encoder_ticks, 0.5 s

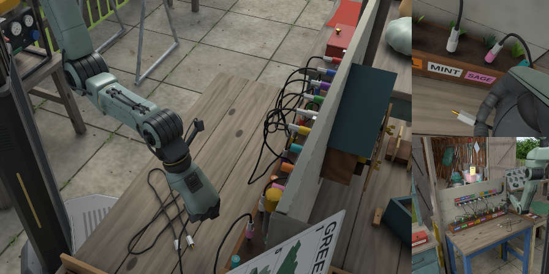R joints 66 19 84 5 -79 2, 349 -508 99, -1 25 -97, 40 -89 -23, 0, tips 21 44 129, 26 62 131, 8 53 78, -13 51 70. Torso joints 822. Base. Camera 163 -1175 980, 21 70 -68, 96 -29 0
2803,2259,2999,2103,1154,2069,0,21,44,129,26,62,131,8,53,78,-13,51,70,822,0,0,2048

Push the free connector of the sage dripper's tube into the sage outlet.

2751,2336,3017,1942,1046,2362,1,25,63,118,30,44,118,8,53,79,-13,50,70,822,0,0,2048
